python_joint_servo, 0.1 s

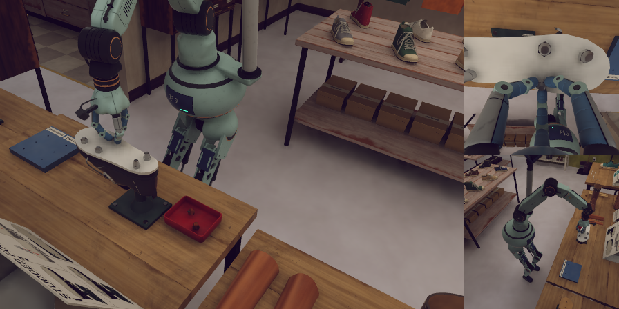R joints -22 30 90 -4 53 133, 491 203 972, 0 0 -100, -32 -95 0, 14, tips 0 -15 146, 13 7 146, -12 9 146. Torso joints 282. Base. Camera 946 927 1561, -64 -47 -61, -63 77 6
arm.servo_j([-0.387, 0.531, 1.575, -0.062, 0.920, 2.321])
arm.gripper.move(0.014)
arm.move_thumb(0.000, -0.015, 0.146)
arm.move_index(0.013, 0.007, 0.146)
arm.move_middle(-0.012, 0.009, 0.146)
torso.move(0.282)
base.move(0.000, 0.000, 0.000)

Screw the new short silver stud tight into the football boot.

arm.servo_j([-0.387, 0.530, 1.576, -0.063, 0.919, 1.990])
arm.gripper.move(0.022)
arm.move_thumb(0.000, -0.020, 0.146)
arm.move_index(0.017, 0.010, 0.146)
arm.move_middle(-0.017, 0.011, 0.146)
